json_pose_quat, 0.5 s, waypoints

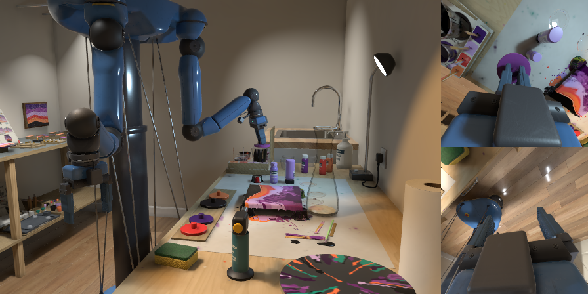R 363 -499 132, 0 0 -100, 1 -100 0, 94. L 277 486 192, 16 21 -97, 81 -58 1, 16. Base. Camera 1138 -967 426, -60 78 -15, 79 61 -1
{"right": {"position": [0.363, -0.499, 0.132], "rotation": [0.001, -1.000, -0.003, -0.001], "gripper": 0.094}, "left": {"position": [0.277, 0.486, 0.192], "rotation": [0.056, -0.881, -0.454, -0.118], "gripper": 0.016}, "base": [0.000, 0.000, 0.000]}

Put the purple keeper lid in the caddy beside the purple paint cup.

{"left": {"position": [0.156, 0.648, 0.187], "rotation": [0.054, -0.900, -0.415, -0.119], "gripper": 0.000}}
